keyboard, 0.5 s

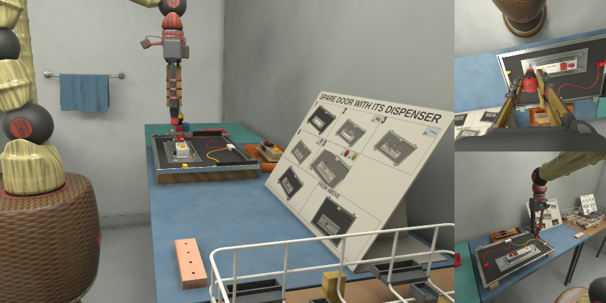R -162 113 1045, 0 100 0, -11 0 99, 30. Camera 301, 1 25 97, 100 -2 0

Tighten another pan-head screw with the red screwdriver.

> a1 s1 q61 x30
